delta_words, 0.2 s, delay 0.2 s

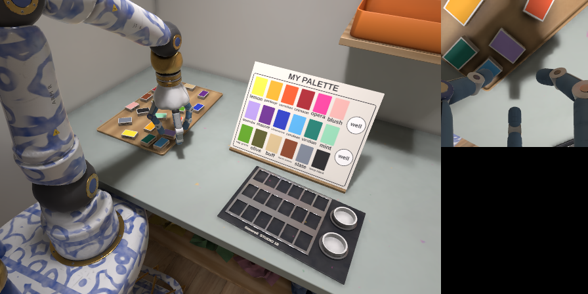R -107 487 644, 3 100 -1, 99 -3 -17, 59, tips 0 -37 147, 32 19 147, -32 19 147. Base. Camera 540, 2 64 77, 100 -4 0

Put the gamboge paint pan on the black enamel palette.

R left 61 down 9 away 56 tipaway 1 cw 14 tipleft 1 close 1t500500500i500500500m500500500
